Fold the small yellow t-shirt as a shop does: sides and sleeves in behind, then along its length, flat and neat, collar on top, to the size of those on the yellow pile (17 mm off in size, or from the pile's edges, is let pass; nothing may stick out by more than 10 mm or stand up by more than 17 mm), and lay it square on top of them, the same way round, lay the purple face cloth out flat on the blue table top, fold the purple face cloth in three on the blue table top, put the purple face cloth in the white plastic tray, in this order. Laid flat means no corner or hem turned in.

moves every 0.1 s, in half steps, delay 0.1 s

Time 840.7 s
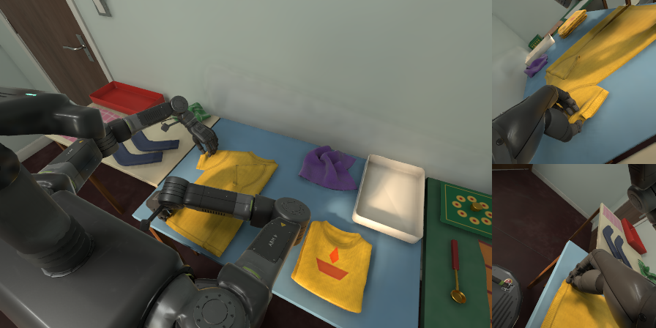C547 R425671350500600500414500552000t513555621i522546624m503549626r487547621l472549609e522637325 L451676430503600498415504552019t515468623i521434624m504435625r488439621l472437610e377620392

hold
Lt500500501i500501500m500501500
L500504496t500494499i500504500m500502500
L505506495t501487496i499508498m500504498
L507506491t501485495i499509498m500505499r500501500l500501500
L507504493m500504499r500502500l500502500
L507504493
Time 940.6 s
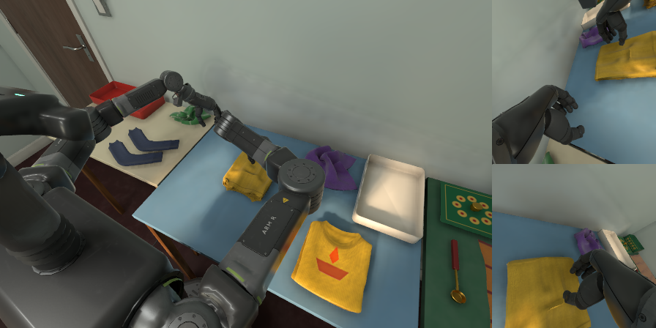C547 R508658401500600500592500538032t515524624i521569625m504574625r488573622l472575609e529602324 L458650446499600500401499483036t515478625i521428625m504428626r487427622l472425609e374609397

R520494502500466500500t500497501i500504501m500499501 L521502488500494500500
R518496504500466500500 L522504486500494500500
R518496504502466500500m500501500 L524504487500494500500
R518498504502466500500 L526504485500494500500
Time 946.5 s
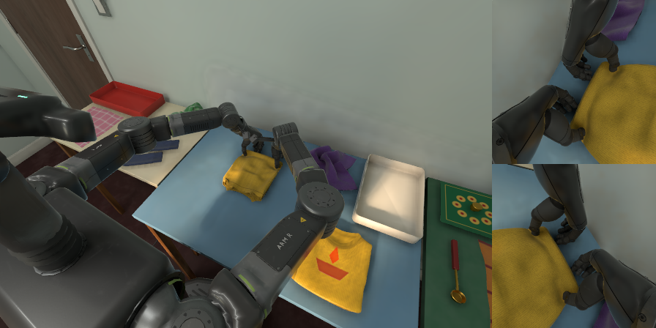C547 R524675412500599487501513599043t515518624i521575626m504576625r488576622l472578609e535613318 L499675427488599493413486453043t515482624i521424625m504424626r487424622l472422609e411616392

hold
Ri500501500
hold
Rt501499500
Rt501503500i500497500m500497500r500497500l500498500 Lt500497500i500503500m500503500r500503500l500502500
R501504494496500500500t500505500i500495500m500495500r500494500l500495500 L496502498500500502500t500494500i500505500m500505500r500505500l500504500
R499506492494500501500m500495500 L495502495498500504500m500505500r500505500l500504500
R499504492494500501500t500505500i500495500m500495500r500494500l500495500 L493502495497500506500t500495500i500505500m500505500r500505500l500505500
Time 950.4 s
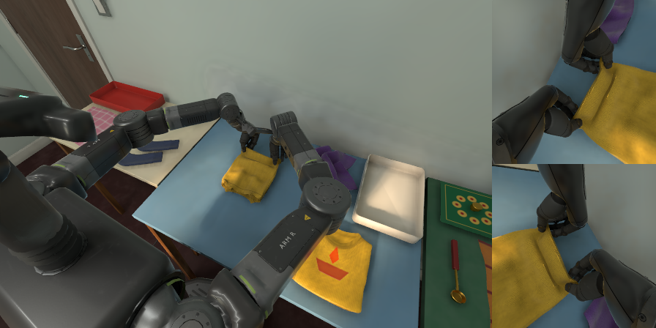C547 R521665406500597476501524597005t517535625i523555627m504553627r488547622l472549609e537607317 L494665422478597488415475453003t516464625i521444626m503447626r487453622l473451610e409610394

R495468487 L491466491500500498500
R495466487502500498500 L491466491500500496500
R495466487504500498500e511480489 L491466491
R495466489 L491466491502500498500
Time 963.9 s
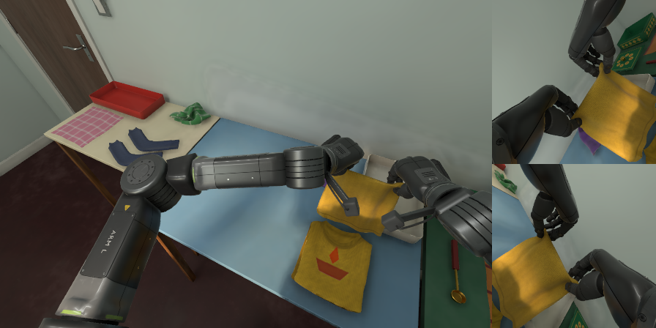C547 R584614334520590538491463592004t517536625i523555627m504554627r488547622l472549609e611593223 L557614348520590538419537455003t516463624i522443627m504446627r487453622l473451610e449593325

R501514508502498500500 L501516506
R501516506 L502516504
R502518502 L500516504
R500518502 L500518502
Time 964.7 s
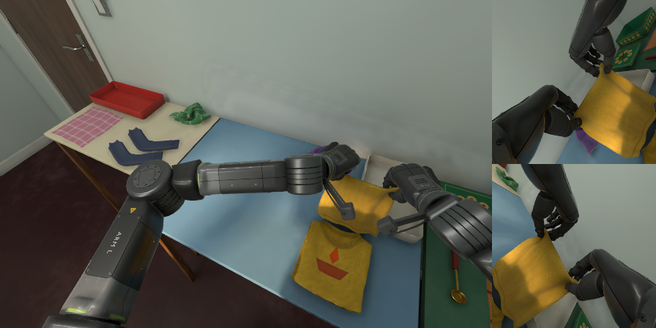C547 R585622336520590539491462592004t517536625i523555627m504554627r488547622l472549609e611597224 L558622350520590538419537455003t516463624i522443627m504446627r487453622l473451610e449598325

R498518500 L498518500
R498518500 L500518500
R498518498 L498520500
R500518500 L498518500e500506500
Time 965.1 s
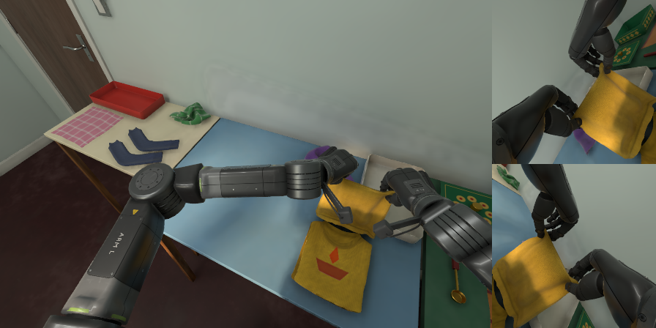C547 R585626336520590539491462592004t517536625i523555627m504554627r488547622l472549609e611599223 L558626351520590538419537455003t516463624i522443627m504446627r487453622l473451610e450601325

R498512500
L498502500
hold
R498496498
hold
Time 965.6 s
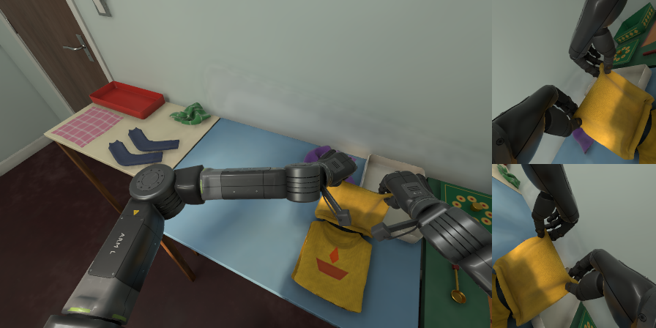C547 R585628336520590539491462592004t517536625i523555627m504554627r488547622l472549609e611600224 L558628351520590538419537455003t516463624i522443627m504446627r487453622l473451610e449601325

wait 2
R498490500 L498490500
R500484502500502500500 L498484500
R500480504 L500482502502498498500
R500484504 L502486504
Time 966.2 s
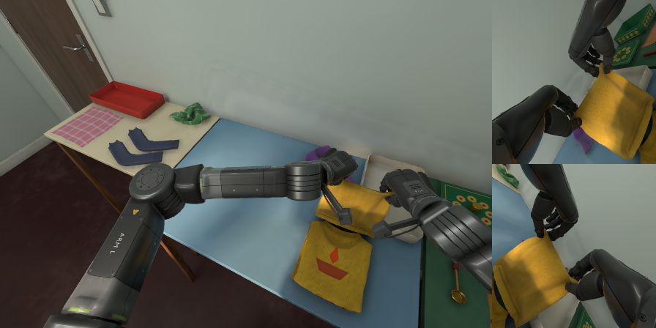C547 R586626337520590539491462592004t517536625i523555627m504554627r488547622l472549609e611599224 L558626351520590539419538454003t516463624i522443627m504446627r487453622l473451610e450600325

R502490504 L501488506
R503494506 L501492506
R505496509 L503496508
R505498511 L505500511
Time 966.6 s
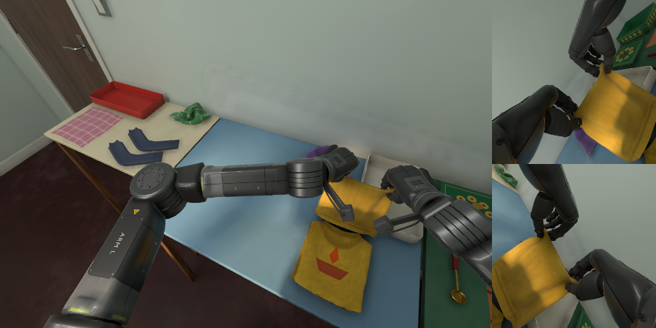C547 R587625339520590539491462592004t517536625i523555627m504554627r488547622l472549609e610598225 L559625353520590539420538454003t516463624i522443627m504446627r487453622l473451610e451600325

R503500508 L503502508
R500504504 L500504504
R498506500 L498506502
R498508498e500498500 L496508500
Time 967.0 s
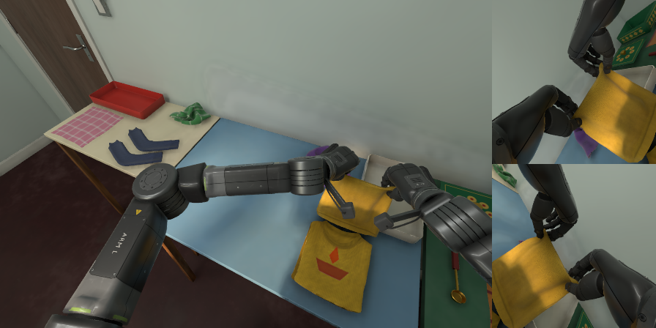C547 R587626340520590539491462592004t517536625i523555627m504554627r488547622l472549609e610599226 L560626354520590539420538454003t516463624i522443627m504446627r487453622l473451610e451600325

R498512498 L496512498
R496512498 L496514498
R496508498
hold
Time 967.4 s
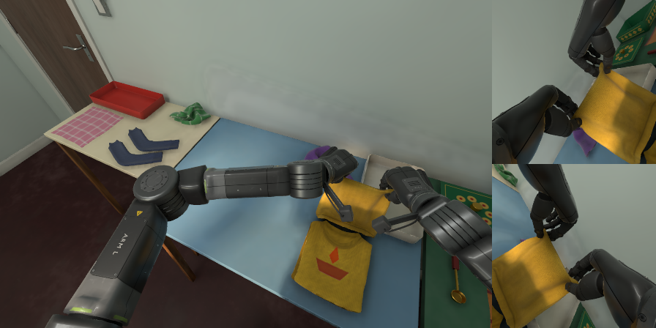C547 R587629340520590539491462592004t517536625i523555627m504554627r488547622l472549609e610599226 L560629354520590539420538454003t516463624i522443627m504446627r487453622l473451610e451602325

R498498498
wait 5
L498498498
hold
hold
hold
R496496498 L496496498
R495486493 L495486493
R493476489 L491476491498500500500
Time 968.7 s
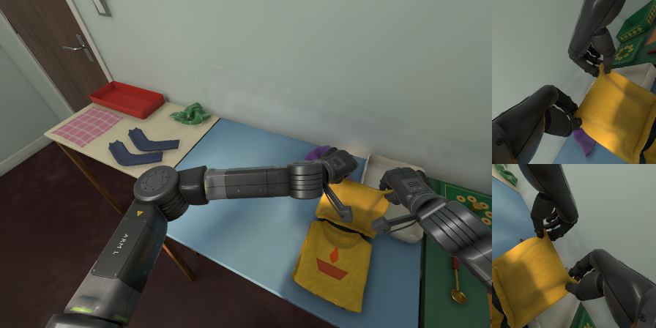C547 R587629339520590539491462592004t517536625i523555627m504554627r488547622l472549609e610599225 L560629354520590539420538454003t516463624i522443627m504446627r487453622l473451610e451602325

R492474485 L490474485
R490480483 L488480482
R486486480 L488486479500502500500
R487490476 L486488478e492490501
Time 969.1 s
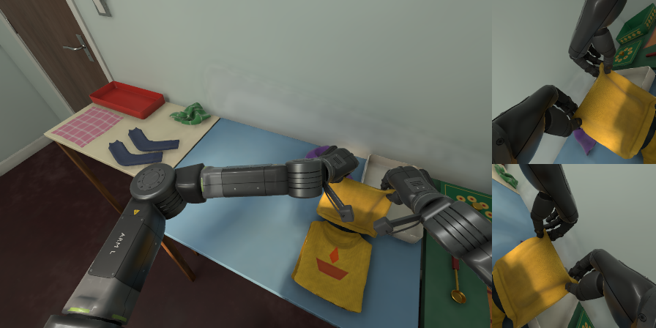C547 R586625337520590539491462592004t517536625i523555627m504554627r488547622l472549609e611598224 L558625351520590539420538454003t516463624i522443627m504446627r487453622l473451610e449600325

R485492474 L485492474e492490501
R483492472 L483492472
R483496472 L481496470
R483496472 L483496472
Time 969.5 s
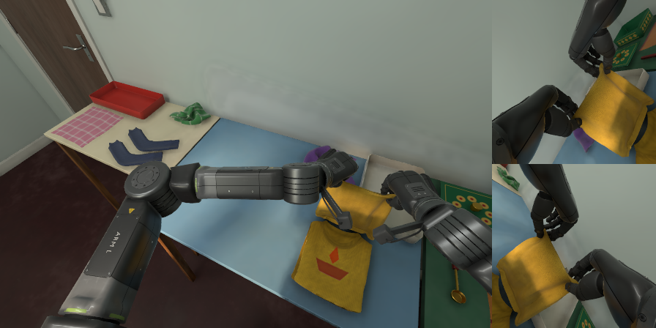C547 R583624332520590539491462592004t517536625i523555627m504554627r488547622l472549609e612597220 L556624346520590538419538455003t516463624i522443627m504446627r487453622l473451610e447599325

R485498472500500498500 L483500474
R485500472 L485502474
R483504474 L485502474502500500500
R485504474502500498500 L485504474
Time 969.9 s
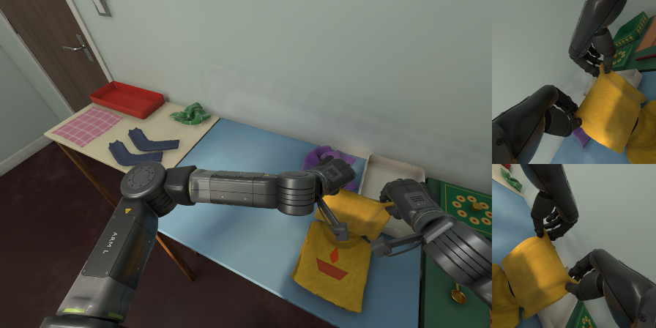C547 R580624326521590539491462592004t517536625i523555627m504554627r488547622l472549609e613598217 L553624340520590538419538455003t516463624i522443627m504446627r487453622l473451610e445599326

R485506474 L483506472502500498500
R485506474 L483508472502500498500
R485508474502500500500 L485506474
R485508474e504502484 L487508476e494500501
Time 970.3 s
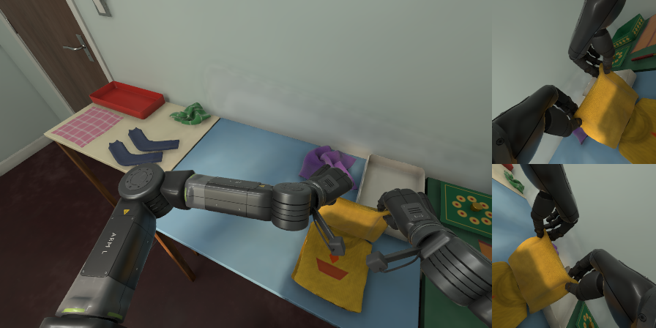C547 R578625321521589540491461592004t517536625i523555627m504554627r488547622l472549609e614600214 L550626335521589540420539455003t516463624i522443627m504446627r487453622l473451610e443601326

R485510476e504500486 L486510478502500500500
R487510476500500498500 L484510478
R487512476 L485512476
R486512478 L487512476500500498500
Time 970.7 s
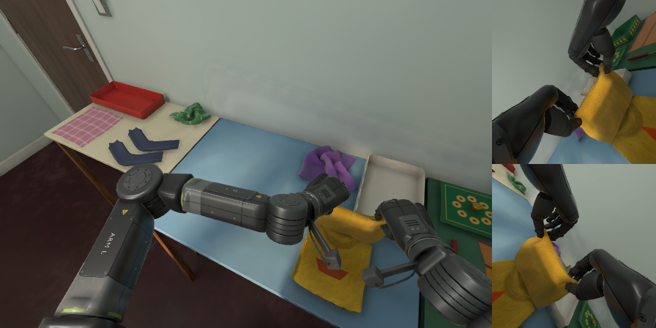C547 R575628316522589541491460591004t517536625i523555627m504554627r488547622l472549609e615600211 L548628331521589541419540456003t516463624i522443627m504446627r487453622l473451610e442601326

R486514478502500500500 L487514476
R486516478 L486516478
R488516479 L488516479502500500500
R488516479500500498500 L488518480
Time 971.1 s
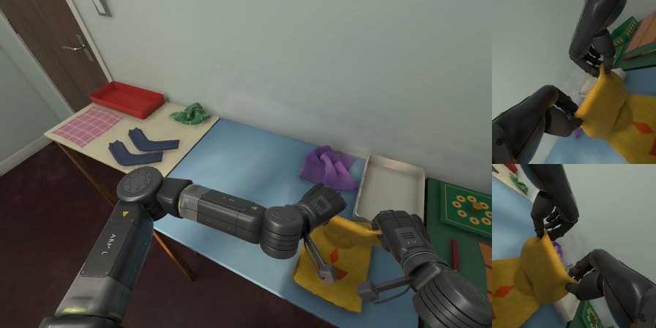C547 R573631312522588542491459591004t517536625i523555627m504554627r488547622l472549609e615603209 L545631326522588541420540456003t516463624i522443627m504446627r487453622l473451610e441604326

R486520478 L488518480
R488518480 L488518480500500498500
R491512487 L491512487
hold
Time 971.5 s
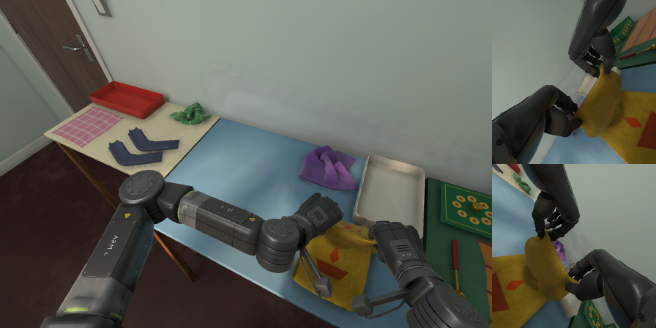C547 R571635308522588542491459591004t517536625i523555627m504554627r488547622l472549609e616605207 L544635323522588542420541456003t516463624i522443627m504446627r487453622l473451610e441607326

hold
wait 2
R498496500502500500500
hold
hold
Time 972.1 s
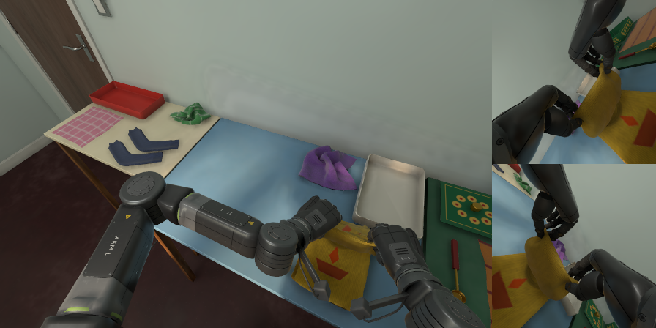C547 R571635308522588542491459591004t517536625i523555627m504554627r488547622l472549609e616605207 L544636323522588542420541456003t516463624i522443627m504446627r487453622l473451610e441607326

R495506491 L493504491
R490514485 L490512485
R488518482 L488518482e500506500
R488518482 L488518482
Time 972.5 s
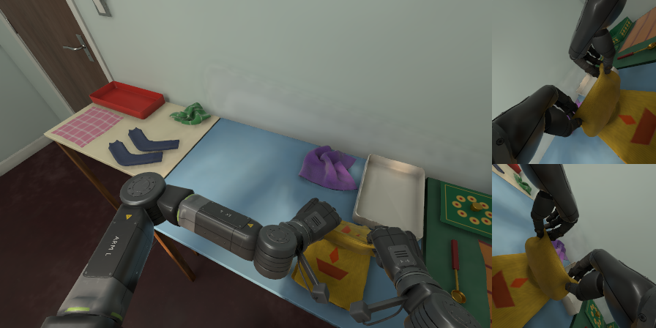C547 R570637307522588542491459591004t517536625i523555627m504554627r488547622l472549609e616606206 L543637321522588542420541456003t516463624i522443627m504446627r487453622l473451610e441608326

R490518483 L488518482
R490516483 L488518482
R488518482e501504492 L488518482
R488518482 L488518482
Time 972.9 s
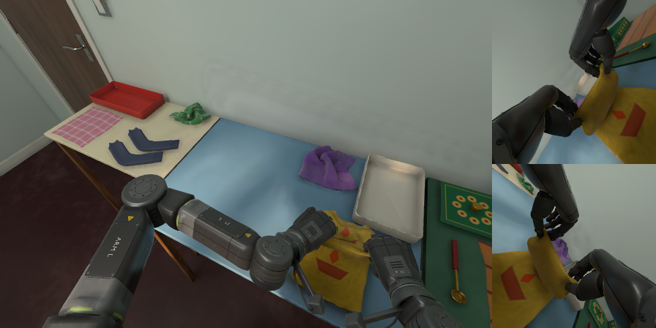C547 R568641303522588542491459591004t517536625i523555627m504554627r488547622l472549609e616608204 L541641317522588542420541456003t516463624i522443627m504446627r487453622l473451610e440611325

R490518483 L488518482
R490518481500498500500 L488518480
R490518483 L490516483502500500500
R490518483 L490518483
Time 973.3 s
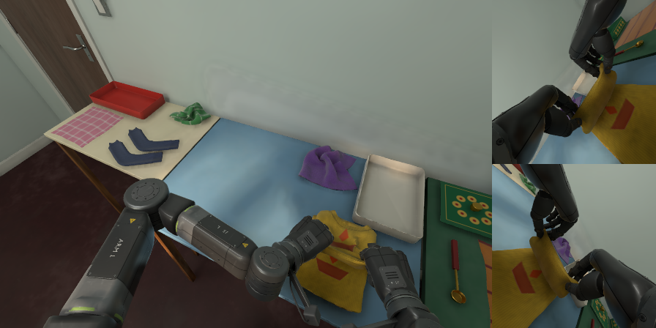C547 R567645300522588543490459590004t517536625i523555627m504554627r488547622l472549609e616610202 L539645314522588542420541456003t516462624i522443627m504446627r487453622l473451610e440613325

R488518482 L490520483
R490518483502500498500 L490518483
R490518483 L490518483
R490518483 L488518482
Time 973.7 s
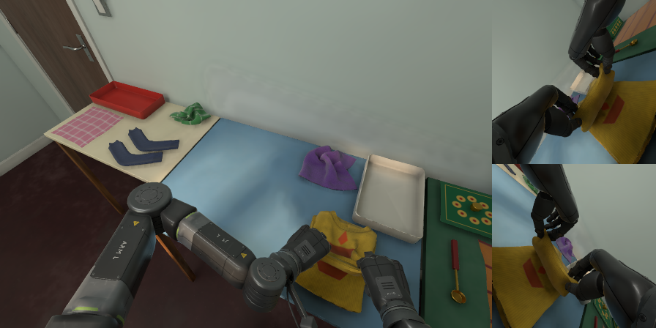C547 R565650297522587543490458590004t517536625i523555627m504554627r488547622l472549609e616613201 L537649311522588543420541456003t516462624i522443627m504446627r487453622l473451610e441617324

R488518482 L488518482
R488518482 L490518483e502510498
R490518483 L490518483e504510498
R490518483 L490518483e504512496
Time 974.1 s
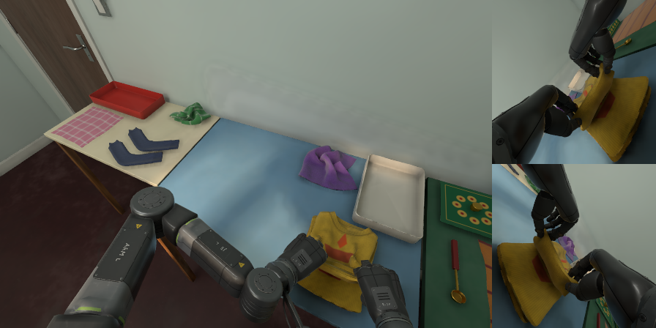C547 R563654293522587543490458590004t517536625i523555627m504554627r488547622l472549609e615616199 L535654308522588543420541456003t516462624i522443627m504446627r487453622l473451610e441619324

R490520483 L490518483e503516494
R490518485 L490518483e503514494
R490520483 L488520482
R490518485 L490518485
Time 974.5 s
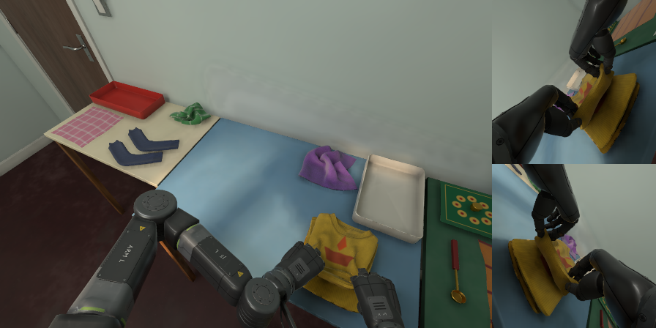C547 R561658290522587543490458590004t517536625i523555627m504554627r488547622l472549609e615618198 L534658304522588543420541457003t516462624i522443627m504446627r487453622l473451610e441622323

R491510489 L493512491
hold
hold
hold
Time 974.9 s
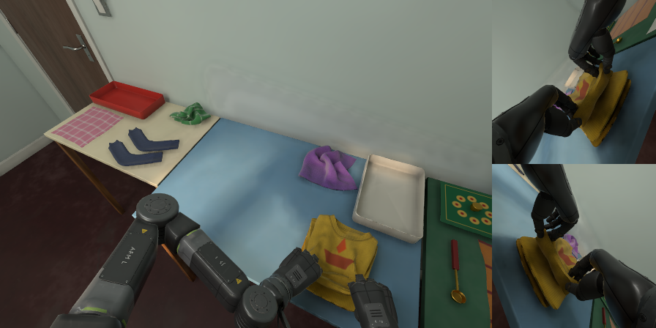C547 R560660289522587543490458590004t517536625i523555627m504554627r488547622l472549609e615619197 L533660303522588543420541457003t516463624i522443627m504446627r487453622l473451610e441624323

hold
hold
R500500500 L496498500
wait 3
R496502496498500502500 L496502498498500500500
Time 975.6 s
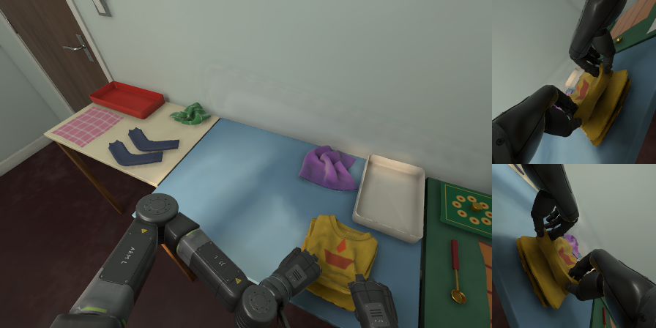C547 R561660289522587543490458590004t517536625i523555627m504554627r488547622l472549609e615619197 L533660303522588543420541457003t516462624i522443627m504446627r487453622l473451610e441624323

R495506493496500502500 L495506495496500502500
R495508491494500503500 L495508493496498504500
R495506491494500503500 L495508493496498504500
R497506492494500503500 L495508491494500501500
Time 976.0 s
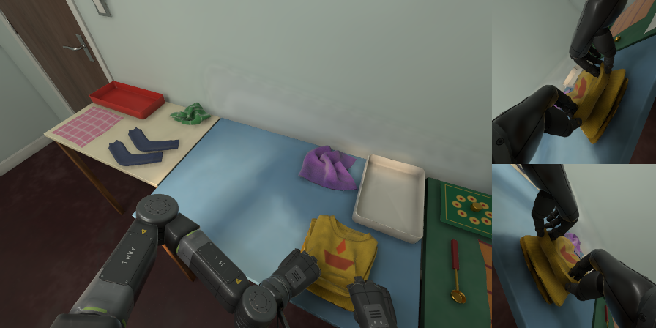C547 R560662287520589540491461592004t517536625i523555627m504554627r488547622l472549609e615619197 L532662302520589540420539455003t516463624i522443627m504446627r487453622l473451610e441625322

R495508491494500501500 L495508493494500501500
R495508491494500501500 L493508493494500503500
R495508493494500503500 L495508493
R497506494 L495506493t501477491
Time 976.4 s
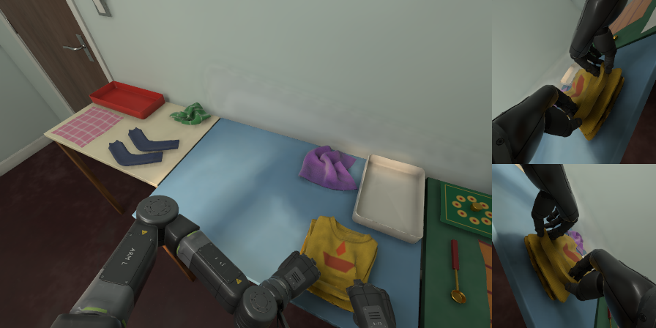C547 R559663286519591537491464593004t517535625i523555627m504554627r488547622l472549609e615619197 L532663301519591537419536453003t516463624i522443627m504446627r487453622l473451610e441625322

hold
hold
L498502500498500502500
hold
hold
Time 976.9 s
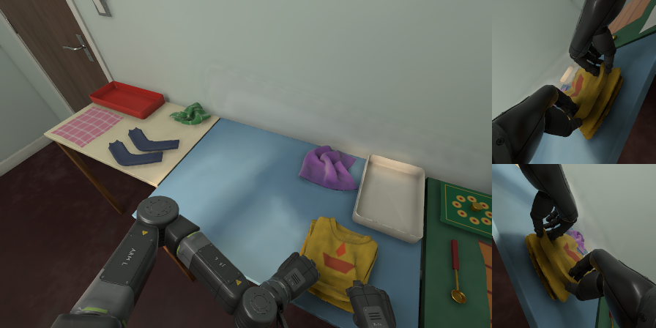C547 R559663286518591536492465593004t517535625i523556627m504554627r488547622l472549609e615619197 L531664300519591537419535453003t517463625i522443627m504446627r487453622l473451610e441626322

hold
R498502498496500502500t500523491i497486494m500493496r500502500l500501500 L496502498496502502500t501479492i499513495m500508496r500498500l499499500
R496502496492500503500t499511495i497495497m500501497r499508500l499506500e503488506 L496502496492502503500t500491496i499504497m500500497r500492500l498493500
R496502496489500505500t498497499i498507499m500510499r499517500l499514501 L496502496489502505500t499504499i499494499m500490499r499485500l499487500
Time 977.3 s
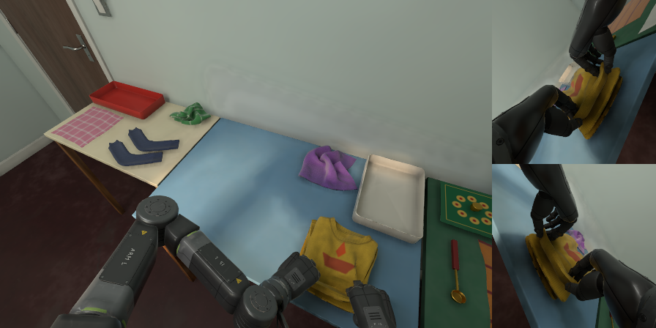C547 R559664285518592534492467594005t517536625i522557627m504555626r488549622l472551609e615618197 L531664300518592534418534453004t517463625i522443626m504445626r487451622l472449610e440625322

R496502496489502505500t498491499i499509498m500512499r500514500l500515500 L496500496489500505500t498510500i499491499m500488499r500484500l500484500
R496498496489500505500t498490500i500508498m500510500r501508499 L496498496491500505500t498511500i500492499m500489499l501490500
R496494496489500505500t499492500i500506499r501506500l501506499 L496494496491500505500i500494499m500492499r501494500l501492500e502486504
R496494496489500505500t500497500i500504499m500501500l500504500 L496492496489500505500t500502500i500496500m500495500
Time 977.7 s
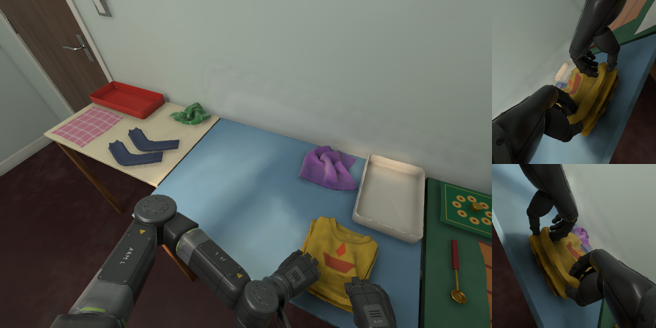C547 R559664284514595527493473596025t515527624i521567625m504567625r488563621l472566609e615616198 L531664299515595528417527451026t515473624i521433625m504433624r487435622l472434610e440624323

R496492496492500503500t500500501i500502500l500503500 L496492496489500505500i500498500m500500501
R496494496492500503500t500501500i500499500 L496494496489500505500i500501501m500502501r500499500
R495494495489500505500i500498501 L495494495491500505500t500499500i500502500m500503500
R495494493489500505500t500501500 L495494493491500505500
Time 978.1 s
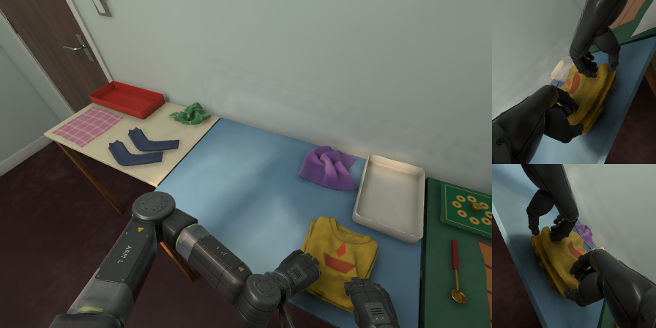C547 R558663283512597521494480598025t515527624i521568625m504567625r488567622l472569609e616614199 L530663298511597521416521449026t515473624i521432625m504433625r488433622l472431610e440622323

R495494493489500505500 L495496493491500505500
R495496491491500505500i500499500 L495496491491500505500
R493496491491500505500 L493496491489500505500
R493496491491500505500 L493496489489500505500
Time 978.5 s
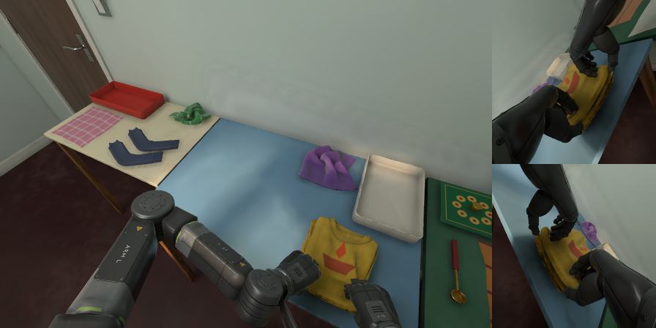C547 R557663281508599514495486599025t515527625i521567625m504567625r488567622l472569609e616612200 L529663296508599515416514448024t515473624i521433625m504433625r487433622l472431610e440621323

R493496491489500505500 L493496491489500505500
R493496491489500505500 L493494491491500505500
R493494491489500505500 L493494491491500505500
R493492491491500505500 L493494489491500505500
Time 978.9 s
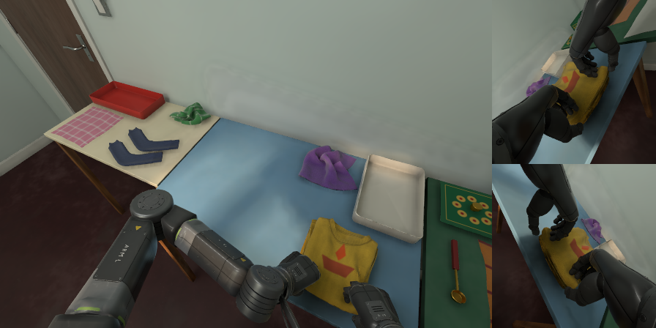C547 R556662279504600507495493600024t515527625i521567625m504567625r488567622l472569609e616611201 L528662294504600508415508447024t515473624i521433625m504433625r487433622l472431610e440621324

R493492491491500505500i500499500 L493494491489500505500
R495492491491500505500 L495492491489500505500
R495490493491500505500 L495490493491500505500
R496488496494500503500 L496488496
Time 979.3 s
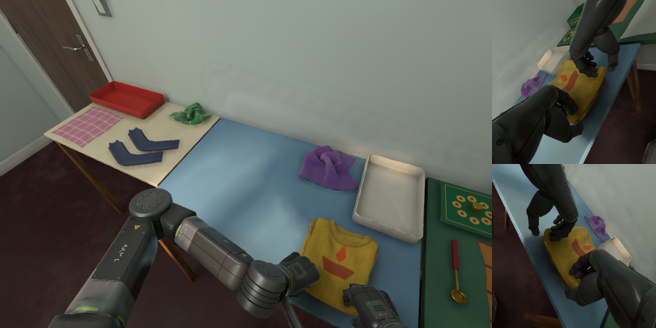C547 R555661278501600501495499600024t515527625i521566625m504567625r488567622l472569609e616609201 L527661292501600501415501447024t515473624i521433625m504433625r487433622l472431610e441620324

R498486498 L498486500498500502500e502484504
R500484500 L498484500
R500482500 L498482502
R500480502 L500480502
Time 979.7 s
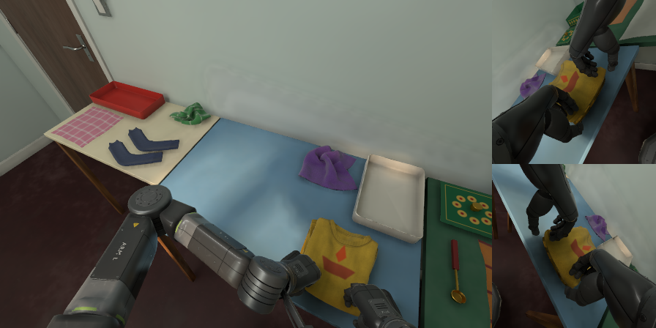C547 R555658278500600500495500600024t515527625i521566625m504567625r488567622l472569609e616608201 L527658292500600500415500447024t515473624i521433625m504433625r487433622l472431610e441617324

R500478504 L500480504
R501476506e502484502 L501478506
R503476506e500482504 L501476508
R502484504 L501482506
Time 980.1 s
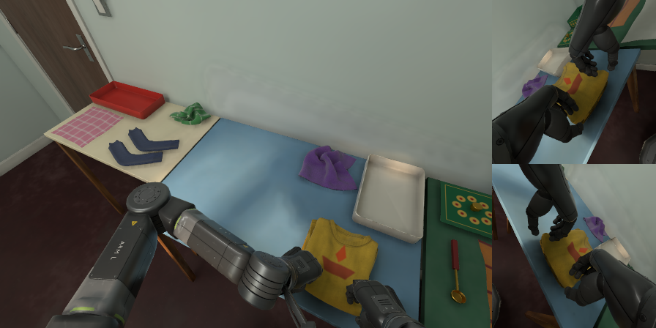C547 R556654279500600500495500600024t515527625i521566625m504567625r488567622l472569609e616605202 L528654294500600500415500447024t515473624i521433625m504433625r487433622l472431610e441615325

hold
hold
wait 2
R503484508500504500500 L484490520500510500500
R506472517500510500500 L469482541500520500500
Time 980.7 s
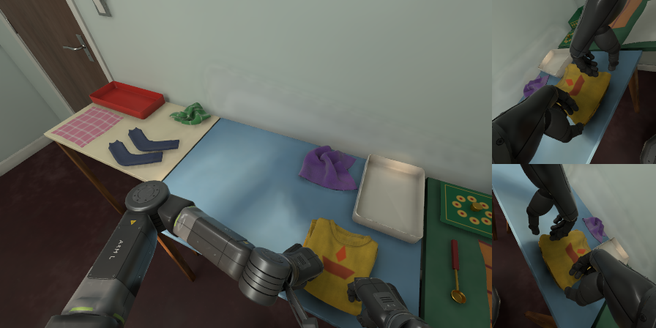C547 R556653279500600500495500600024t515527625i521566625m504567625r488567622l472569609e616605202 L528653294500600500415500447024t515473624i521433625m504433625r487433622l472431610e439614325

R505466523500512500500 L461478558500524498500
R503468523500512500500 L463480556500526498500
R505468523500512500500 L467482557500526500500
R505470523500512500500 L469484557500524500500
